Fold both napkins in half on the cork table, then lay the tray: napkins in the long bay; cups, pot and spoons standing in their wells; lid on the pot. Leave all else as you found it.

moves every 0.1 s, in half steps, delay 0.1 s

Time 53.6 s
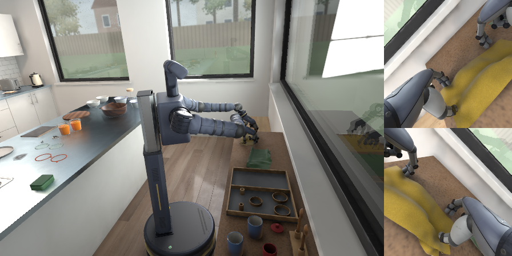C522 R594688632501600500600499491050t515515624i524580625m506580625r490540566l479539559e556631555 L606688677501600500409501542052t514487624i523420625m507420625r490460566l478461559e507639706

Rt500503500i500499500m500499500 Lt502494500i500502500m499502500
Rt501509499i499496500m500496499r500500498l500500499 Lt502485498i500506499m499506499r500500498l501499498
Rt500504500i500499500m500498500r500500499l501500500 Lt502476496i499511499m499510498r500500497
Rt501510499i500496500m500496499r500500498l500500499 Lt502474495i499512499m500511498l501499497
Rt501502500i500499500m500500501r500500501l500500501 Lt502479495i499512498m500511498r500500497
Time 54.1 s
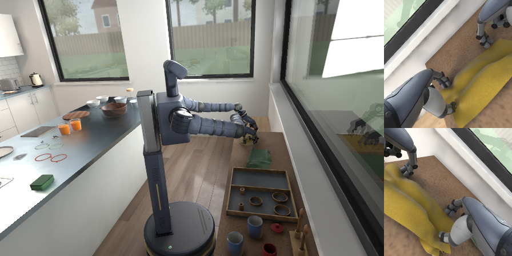C522 R594688632501600500600499491046t514516624i523577625m506578625r490540565l479539559e556631555 L605689678500600500409500542035t515476623i523426625m506426624r490460564l479460558e507639706

Rt501512498i499494499m500495499r500500499l500500499 Lt501494499i500509499m500506500r500500497l500500498
Rt500499500i500499500m500499500r500500501l500500501 Lt500503502i500505500r500500497l500500498
Rt501510499i500496500m500496499r500500499l501500500 Lt499507504m500500502r500500497l500500498
Rt500499501i501499501m500499501r500500501l500500501 L500504500500500500500t499507503i500501500m500499501r500500499
Rt501510499i500496499m500496499r500501500l500500499 Lt499509502i501498500m500496501r500500502l500500502
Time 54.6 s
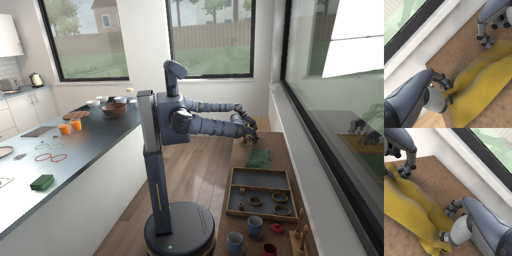C522 R594688632501600500600499491041t515518624i523574625m506574625r490540565l479539559e556631555 L606689677501600499409501542012t516462621i523434625m506435623r490460560l479460554e507639706

R504508497499500496500t502523495i499490498m500490498r500501498l500500498 L500506502500500500500t499511502i501496501m500495501r500500504l500500502
Rt504536489i498484496m499485495r500500497 L498506502500500498500t499512502i501495501l501502503
R504508497499500496500i498486497m499487496r500500497l501501497 Lt499509502i500500501m500500501l501501503
R502504500499500496500t499488505i501505502m500504503r500499503l500500502 L498506502498500498500t499509502i500501500r500500502
R498502500499500496500t499491505i501502502m500502503r500500502l500500502 L498506502497500496500t500504502i500501500m501500500r500500502l500500502
